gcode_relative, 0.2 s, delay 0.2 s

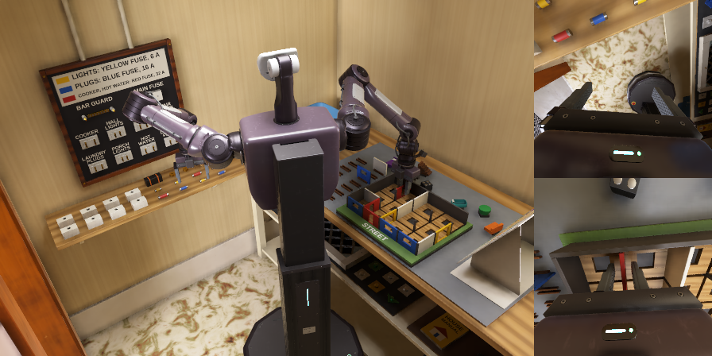R 250 -506 63, 0 0 -100, -91 -42 0, 29. L 443 351 151, 0 0 -100, 0 -100 0, 110. Base. Camera -1181 199 1189, 83 -8 -56, -15 -99 -8

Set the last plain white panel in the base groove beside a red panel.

T1 G91 G1 X13.0 Y1.2 Z18.5 A-0.1 B0.0 C5.2 S29.1
T2 G91 G1 X-0.3 Y0.5 Z0.0
